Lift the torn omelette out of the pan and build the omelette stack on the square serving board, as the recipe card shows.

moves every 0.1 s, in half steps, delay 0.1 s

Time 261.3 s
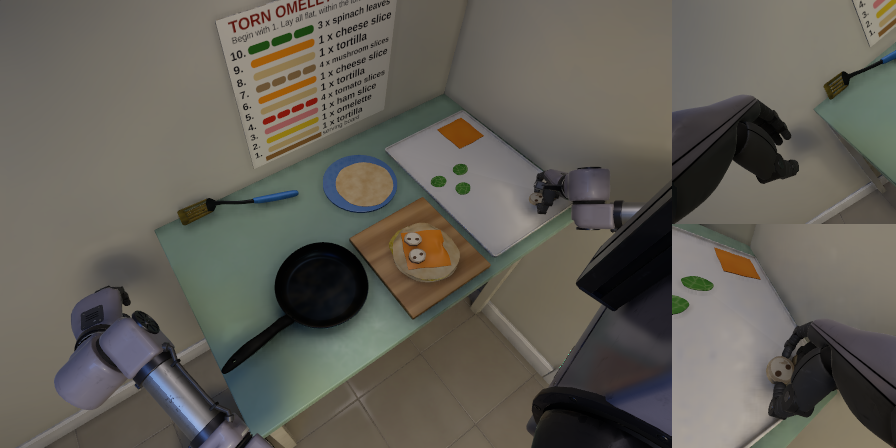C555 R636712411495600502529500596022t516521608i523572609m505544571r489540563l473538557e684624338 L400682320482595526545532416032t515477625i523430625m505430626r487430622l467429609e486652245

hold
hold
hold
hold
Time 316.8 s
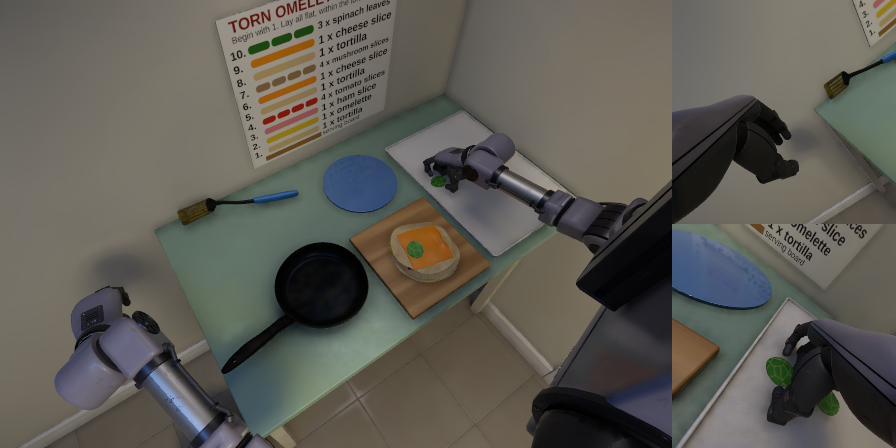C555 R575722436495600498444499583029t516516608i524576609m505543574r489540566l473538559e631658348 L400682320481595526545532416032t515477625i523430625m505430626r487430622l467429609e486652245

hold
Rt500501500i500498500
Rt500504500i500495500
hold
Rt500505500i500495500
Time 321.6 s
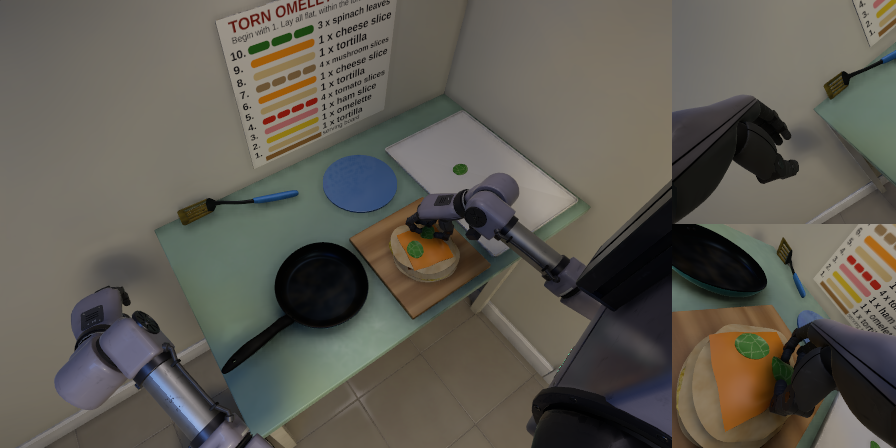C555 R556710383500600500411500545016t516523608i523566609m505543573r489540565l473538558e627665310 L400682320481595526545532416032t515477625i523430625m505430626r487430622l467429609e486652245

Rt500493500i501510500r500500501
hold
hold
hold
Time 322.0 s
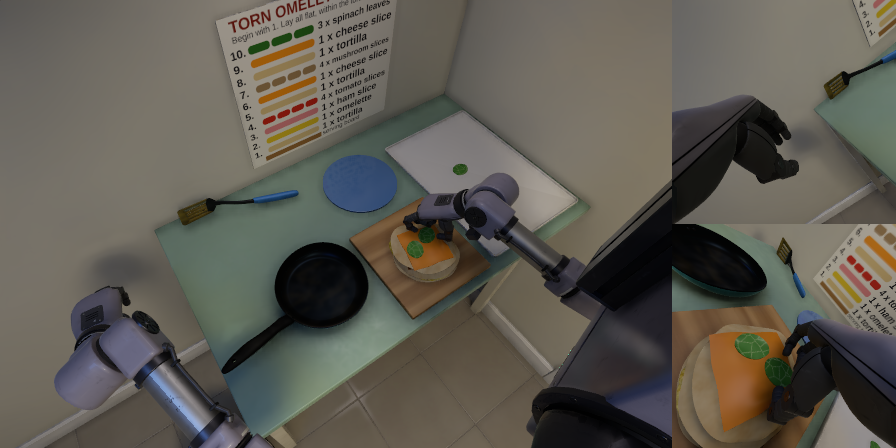C555 R556710383500600500411500545030t516516608i524577610m505543574r489540566l473538559e627665310 L400682320481595526545532416032t515477625i523430625m505430626r487430622l467429609e486652245

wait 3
R502478504
R507456512500502500500
R525452537500506500500
R544464562498512501500
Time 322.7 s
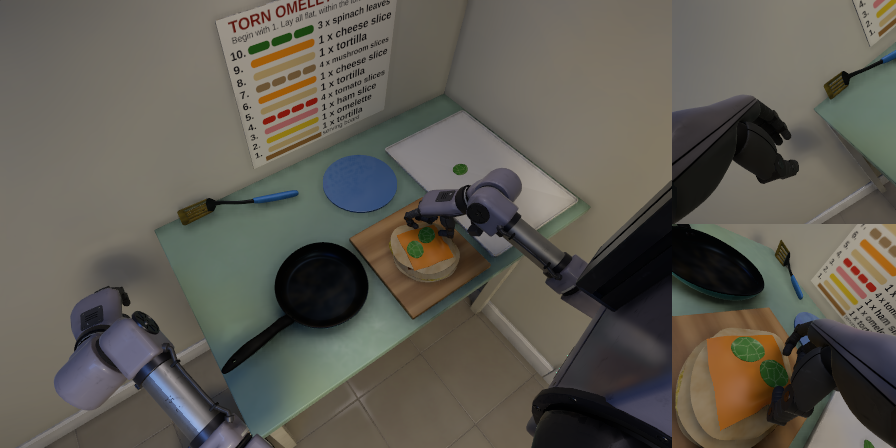C555 R557705384500600500411500546030t516516608i524577610m505543574r489540566l473538559e628665311 L400682320481595526545532416032t515477625i523430625m505430626r487430622l467429609e486652245

R555478579499514503500
R557488582499514503500
R557498582499516503500
R557502582499516503500
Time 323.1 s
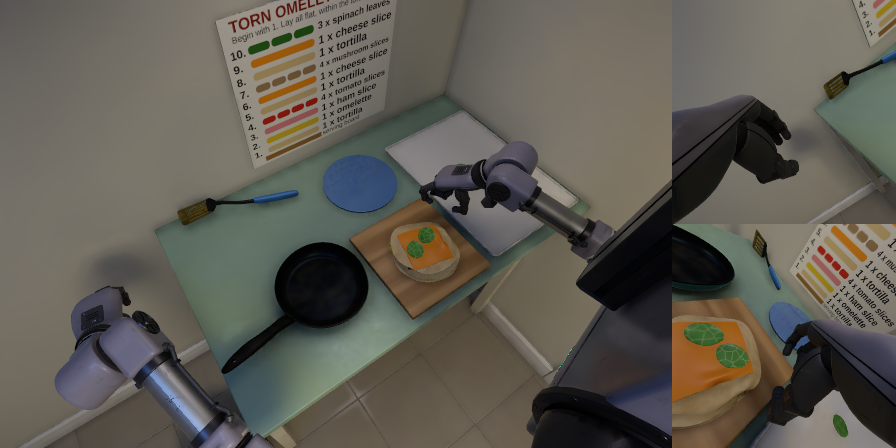C555 R569700402499600499417500555030t516516608i524577610m505543574r489540566l473538559e649656335 L400682320481595526545532416032t515477625i523430625m505430626r487430622l467429609e486652245

R556508581498516501500
R556514581498516501500
R554520581501514502500
R556526581501514502500
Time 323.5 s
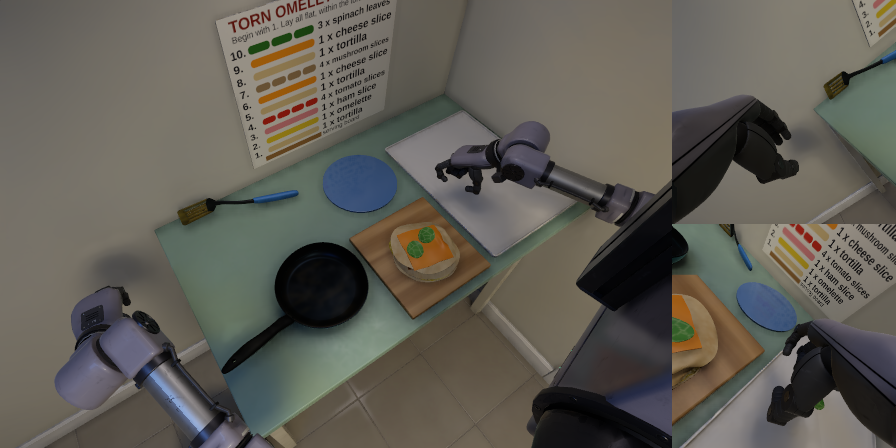C555 R580702417498600497423500564030t516516608i524577610m505543574r489540566l473538559e657648346 L400682320481595526545532416032t515477625i523430625m505430626r487430622l467429609e486652245

R553530578501516502500
R548530573501514502500
R540524557500510500500
R526516537500508500500
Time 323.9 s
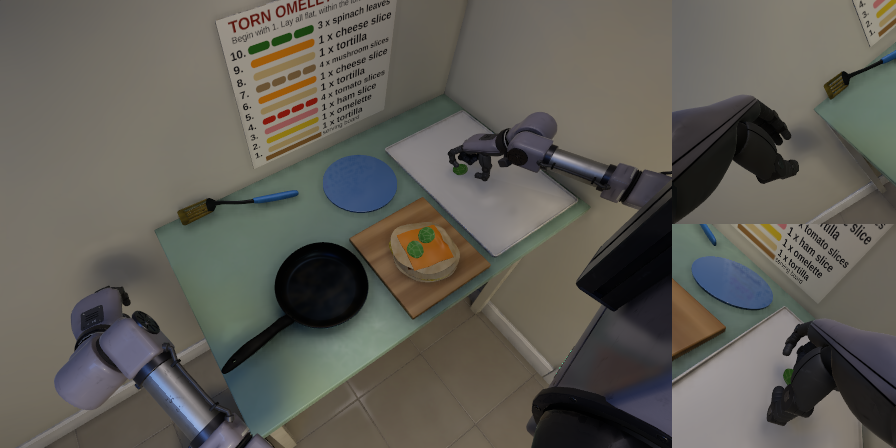C555 R591708434496600497430499571030t516516608i524577610m505543574r489540566l473538559e658643354 L400682320481595526545532416032t515477625i523430625m505430626r487430622l467429609e486652245

R512512519
R505506507
hold
hold
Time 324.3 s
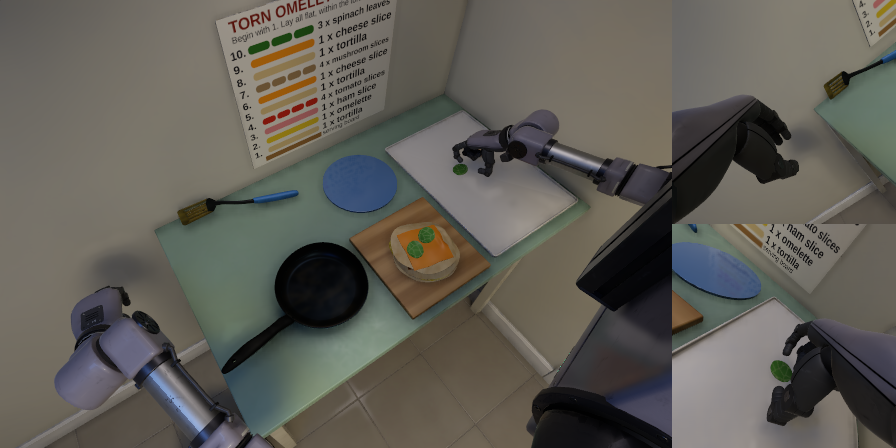C555 R595710439495600497433499574030t516516608i524577610m505543574r489540566l473538559e656643356 L400682320481595526545532416032t515477625i523430625m505430626r487430622l467429609e486652245

R500500500
hold
R499502503
R496514517
R494528531
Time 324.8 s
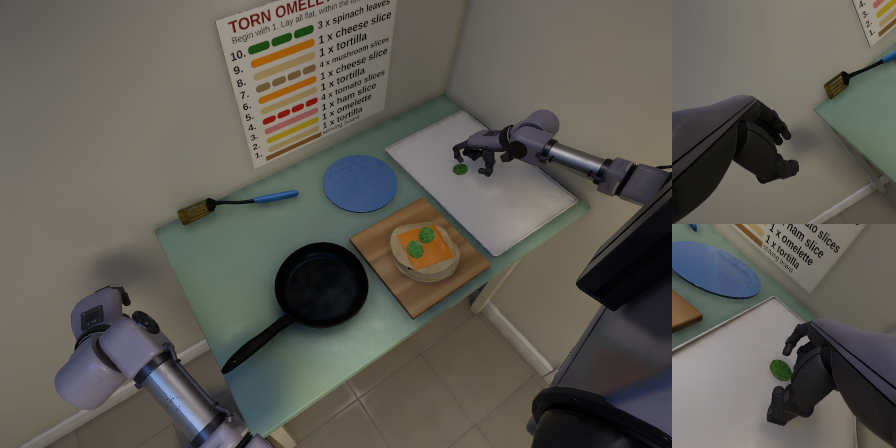C555 R595710439495600497433499574030t516516608i524577610m505543574r489540566l473538559e656643356 L400682320481595526545532416032t515477625i523430625m505430626r487430622l467429609e486652245

R491536541
R490540539
R493536525499502498500
R496528510
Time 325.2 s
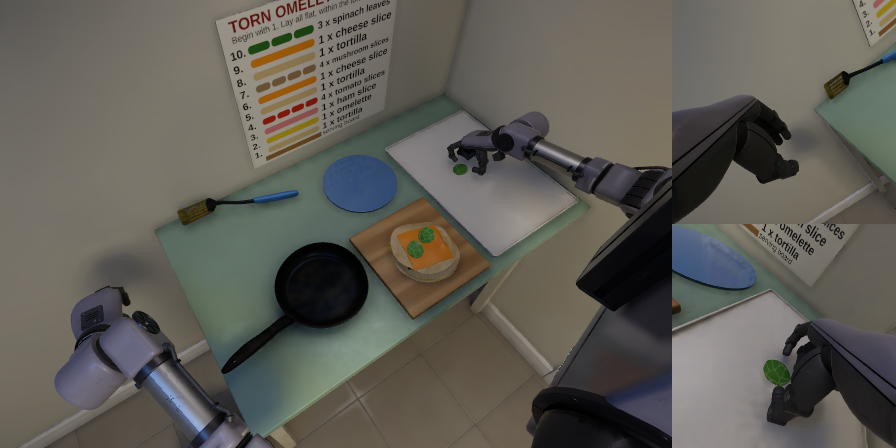C555 R593717447495600497432499574030t516516608i524577610m505543574r489540566l473538559e645648360 L400682320481595526545532416032t515477625i523430625m505430626r487430622l467429609e486652245

R498520501
R498514501
R500508500
hold
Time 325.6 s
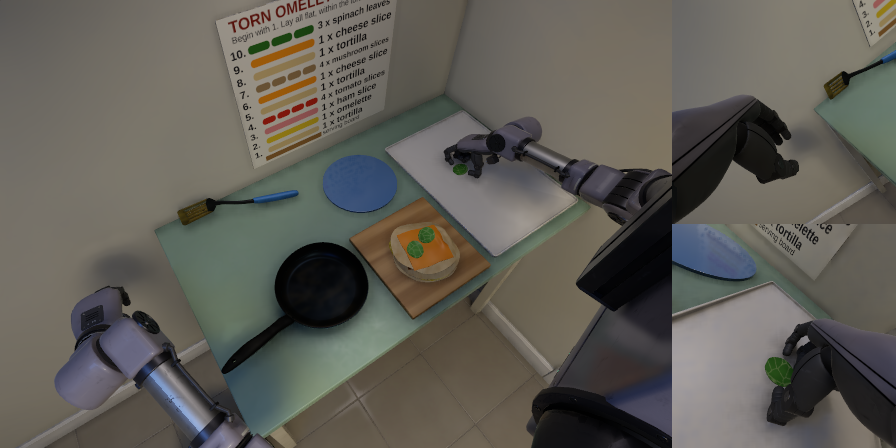C555 R593722448496600497433500574030t516516608i524577610m505543574r489540566l473538559e640649361 L400682320481595526545532416032t515477625i523430625m505430626r487430622l467429609e486652245

hold
Rt500503500i500497500
Rt500505500i500495500
hold
Rt500505500i500495500
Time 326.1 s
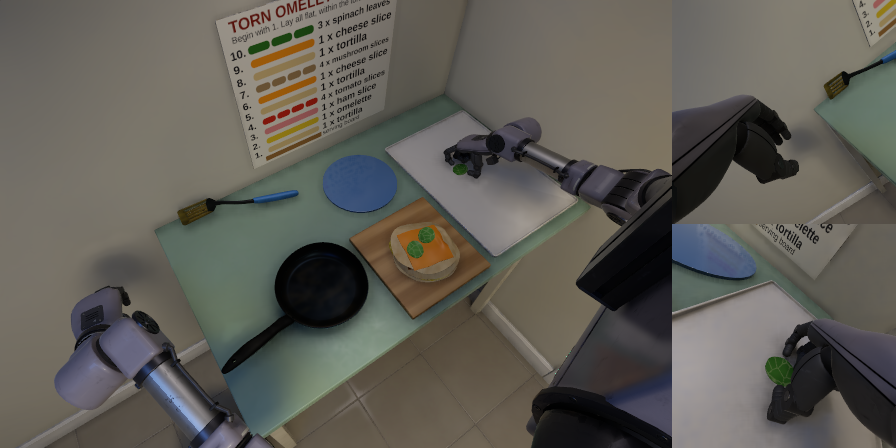C555 R593722448496600497433500574026t516518608i523574609m505543574r489540566l473538559e640649361 L400682320481595526545532416032t515477625i523430625m505430626r487430622l467429609e486652245

hold
hold
Rt500499500r500500499
Rt500499500i500499500m500500498r500500498l500500499
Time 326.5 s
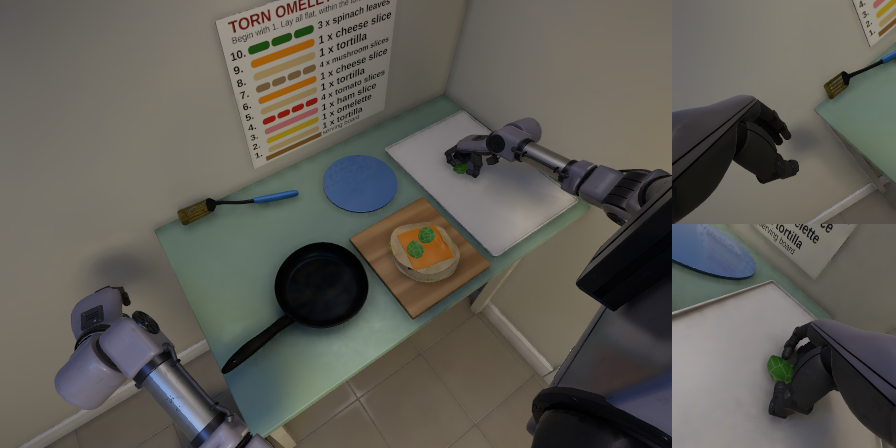C555 R593722448496600497433500574019t516522608i523570609m505543574r489540566l473538559e640649360 L400682320481595526545532416032t515477625i523430625m505430626r487430622l467429609e486652245

Rr500500497l500500498
Rt500501500i500499500m500500497
Ri500499500
Ri500499500l500500499
Rt500501500i500498500
hold
R500496500t500501500
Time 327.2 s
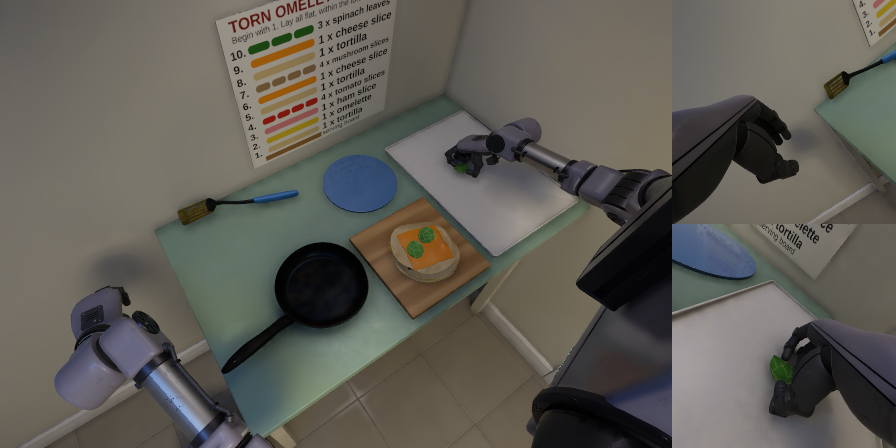C555 R593722448496600497433500574017t516523608i523568609m505543571r489540563l473538557e640649360 L400682320481595526545532416032t515477625i523430625m505430626r487430622l467429609e486652245

R500488500
R500464500m500500501
R500442500r500500501l500500501
R501430502m500500502
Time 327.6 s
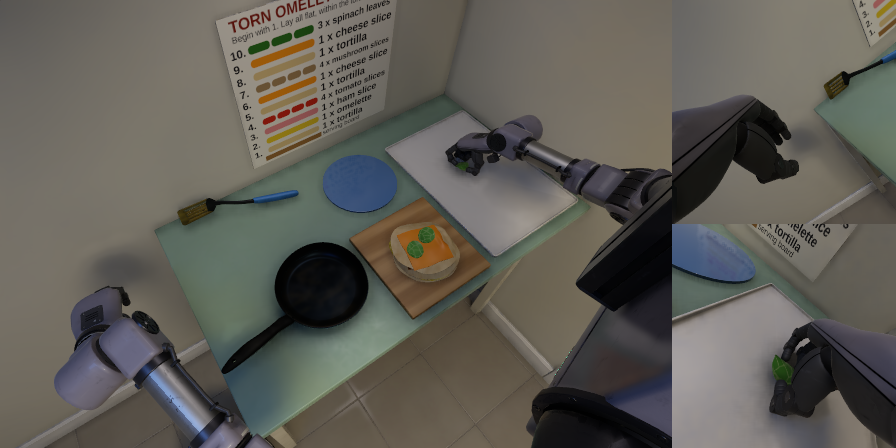C555 R593717448496600497433500574016t516524608i523567609m505543571r489540563l473538557e645647361 L400682320481595526545532416032t515477625i523430625m505430626r487430622l467429609e486652245

R500434500l500500502
R500456500r500500501
hold
hold
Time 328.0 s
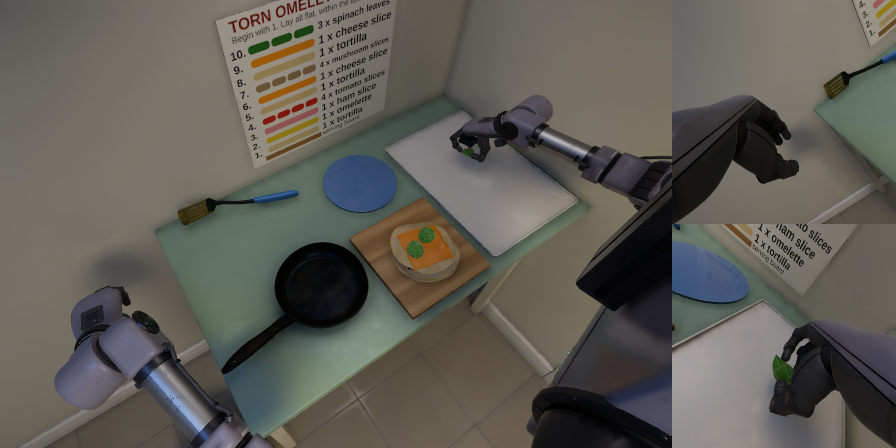C555 R593706448496600497433500574016t516524608i523567609m505543573r489540564l473538559e650644362 L400682320482595526545532416032t515477625i523430625m505430626r487430622l467429609e486652245

hold
hold
R493496483500490500500
R484492463500480500500
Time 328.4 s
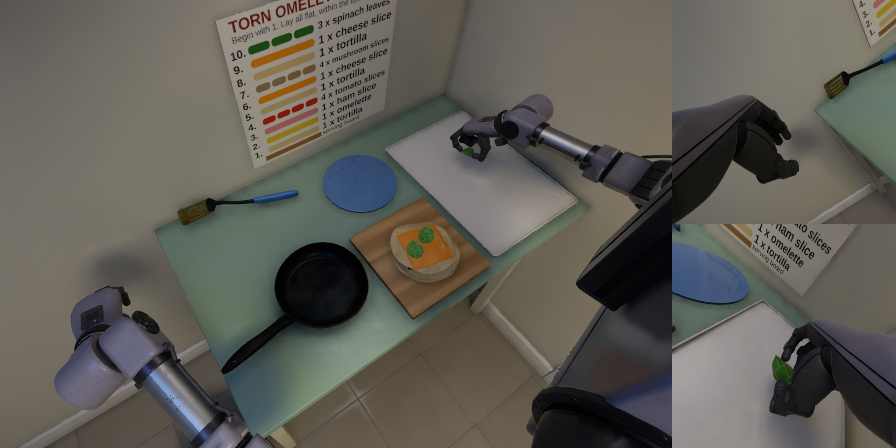C555 R593706448496600497433500574016t516524608i523567609m505543573r489540565l473538559e650643362 L400682320481595526545532416032t515477625i523430625m505430626r487430622l467429609e486652245

R477490445500470500500
R473490436501466502500
R469488428503462501500
R471488427502462499500
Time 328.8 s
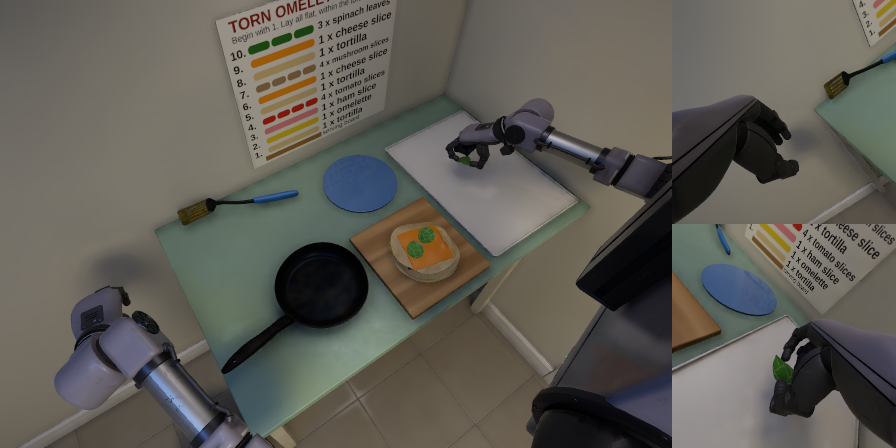C555 R587704436497600497418499557016t516524608i523567609m505543573r489540565l473538559e655642360 L400682320481595526545532416032t515477625i523430625m505430626r487430622l467429609e486652245

R471490427500462500500
R469494428500462500500
R469498428500462500500
R469500428498462501500
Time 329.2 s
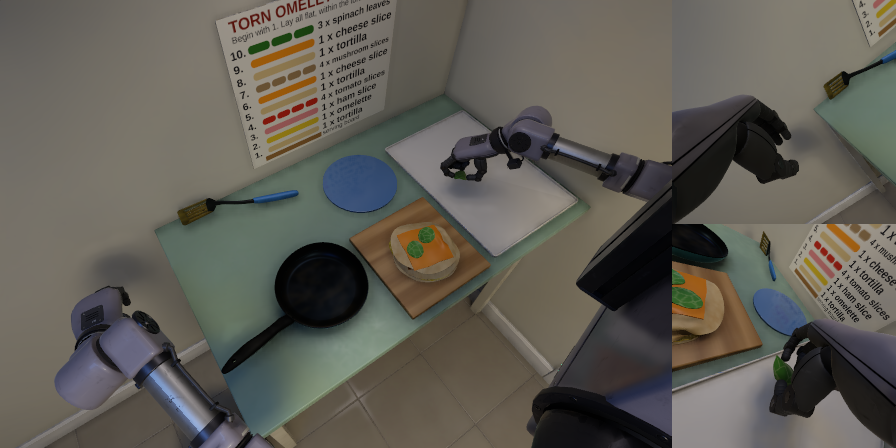C555 R581702420498600498405499532016t516524608i523567609m505543573r489540565l473538559e659641356 L400682320481595526545532416032t515477625i523430625m505430626r487430622l467429609e486652245

R469500428500462500500
R470502430500462500500
R469502428500462500500
R468500429500462500500
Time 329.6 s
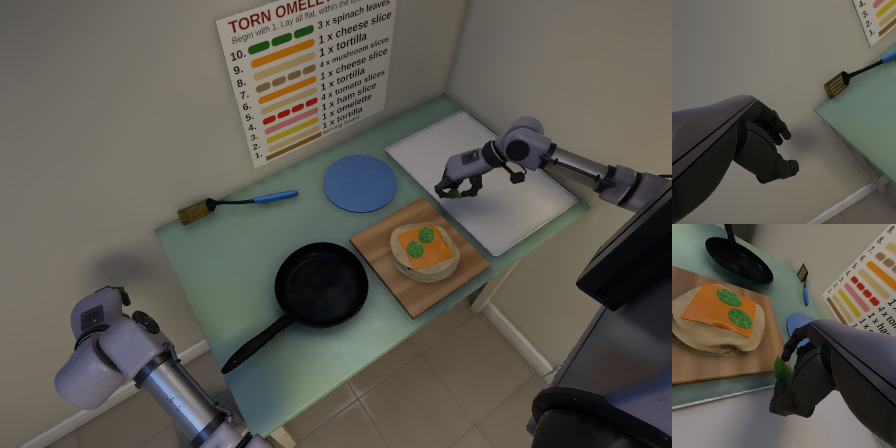C555 R575702405499600498400499505016t516524608i523567609m505543573r489540565l473538559e658645352 L400682320481595526545532416032t515477625i523430625m505430626r487430622l467429609e486652245

R468500429500462500500
R469502428500462500500
R469502428500462500500
R470502430500464500500
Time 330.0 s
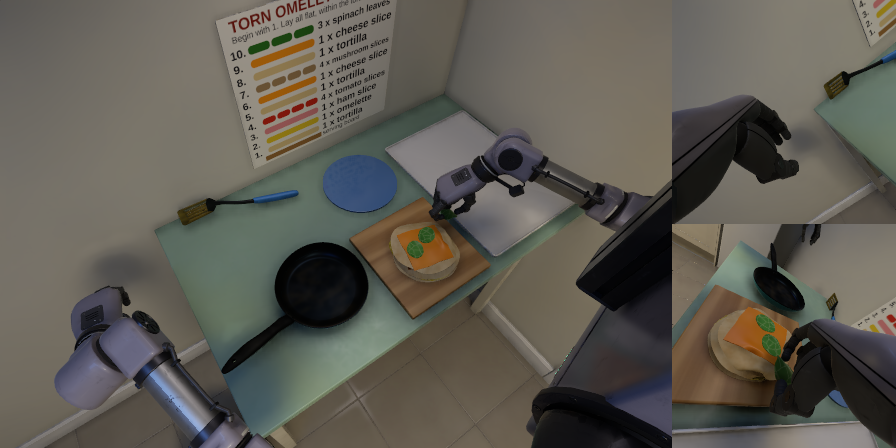C555 R568703390499600499403499477016t516524608i523567609m505543573r489540565l473538559e651652344 L400682320481595526545532416032t515477625i523430625m505430626r487430622l467429609e486652245

R470500430500464500500
R471502432500464500500
R474514444500470500500
R479526455499476498500
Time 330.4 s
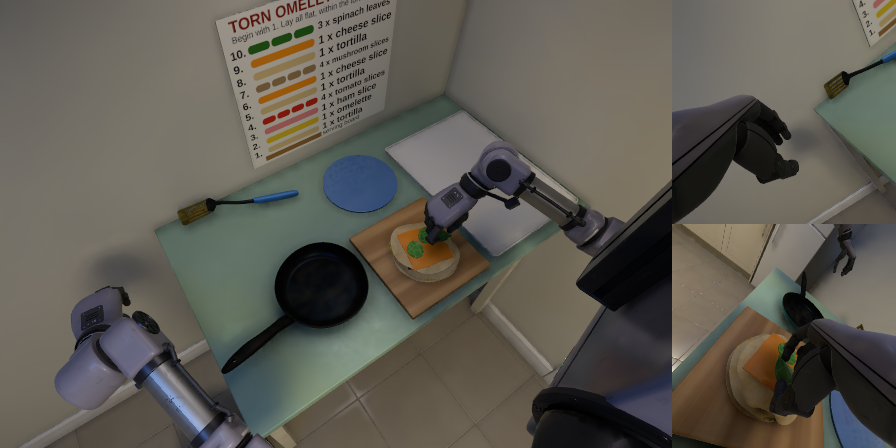C555 R562703375499600500412499452016t516524608i523567609m505543573r489540565l473538559e640660334 L400682320481595526545532416032t515477625i523430625m505430626r487430622l467429609e486652245

R490532476499486498500
R497530493
R502520499
hold
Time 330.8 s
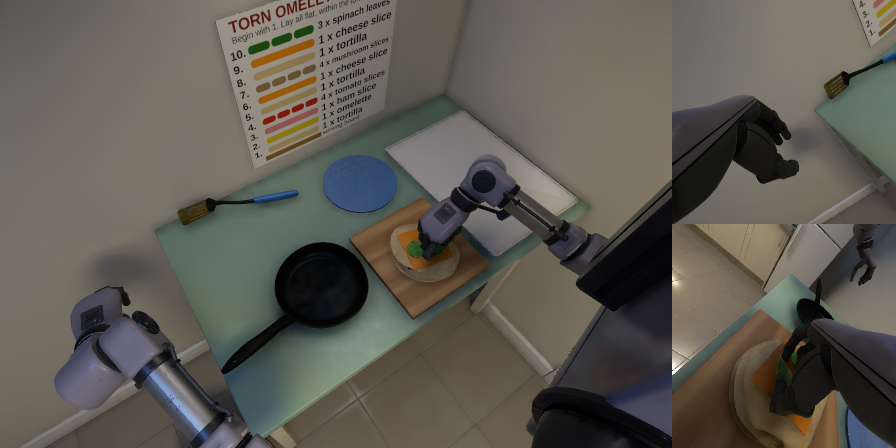C555 R560709371500600499417499445016t516524608i523567609m505543573r489540565l473538559e632663328 L400682320481595526545532416032t515477625i523430625m505430626r487430622l467429609e486652245

hold
hold
Rt500500501m500500501
Rt499498501i500503501r500500501
Rt500494501i501507501m500500501
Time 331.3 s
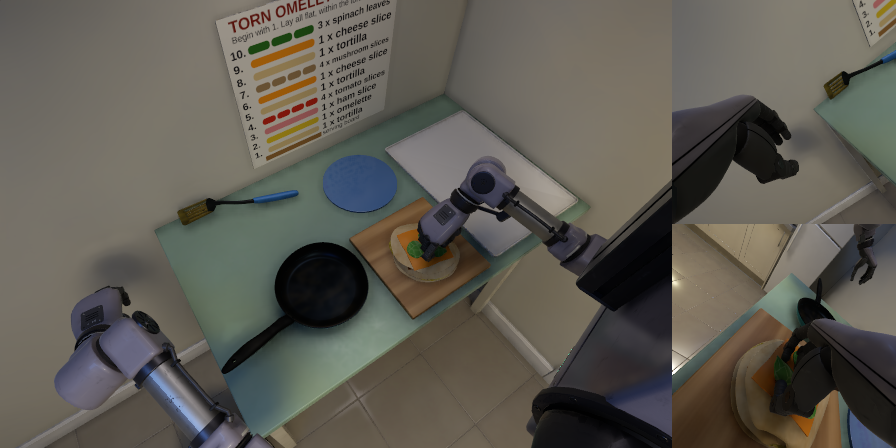C555 R560710370500600499417499445017t516523608i523567609m505543573r489540565l473538559e632664327 L400682320481595526545532416032t515477625i523430625m505430626r487430622l467429609e486652245

Rt500492500i501510500m500500501r500500501l500500501
hold
hold
hold
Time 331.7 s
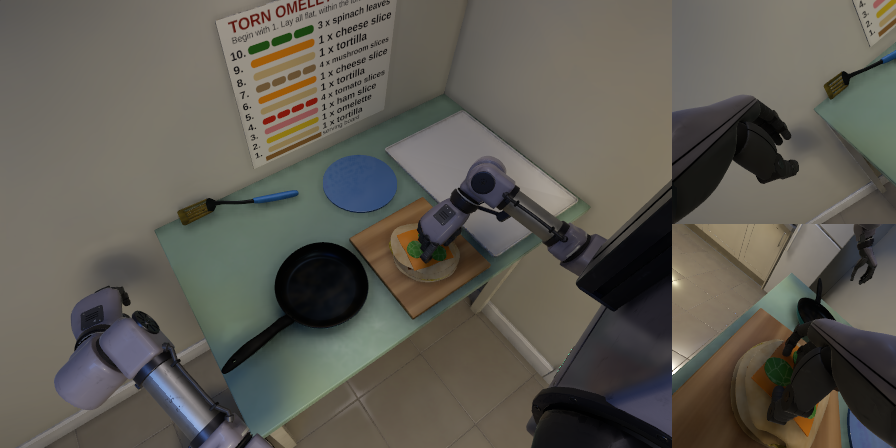C555 R560710370500600499417499445029t516516608i524577609m505543574r489540566l473538560e632664327 L400682320481595526545532416032t515477625i523430625m505430626r487430622l467429609e486652245

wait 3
R502474504500502500500t500497504i500504505
R503448507500506500500t499493509i500504508
R512442519501518502500t500494508i501506508
R523452527502530504500
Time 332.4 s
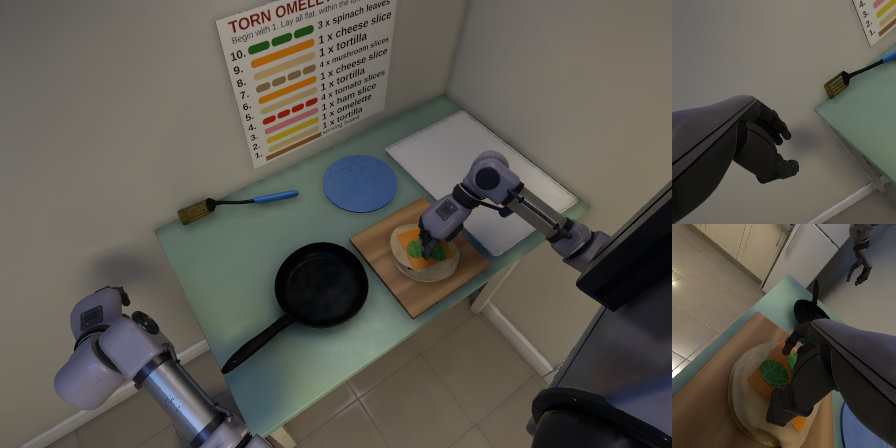C555 R560704371500600500415500447035t515512613i524581615m505543574r489540566l473538560e634663329 L400682320481595526545532416032t515477625i523430625m505430626r487430622l467429609e486652245

R527464532500536504500t500499502i500502502
R526472535501538506500
R524476536501536506500
R525476533501536506500
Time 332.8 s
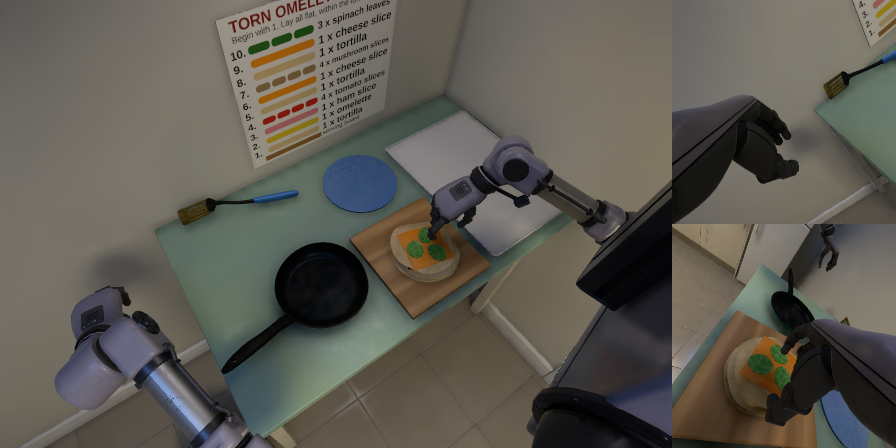C555 R566695379496600501404497472040t515509618i524585619m505543574r489540566l473538560e654653338 L400682320482595526545532416032t515477625i523430625m505430626r487430622l467429609e486652245

R526476535501538506500
R526478535501536506500
R526480535501536506500
R525484533502536506500
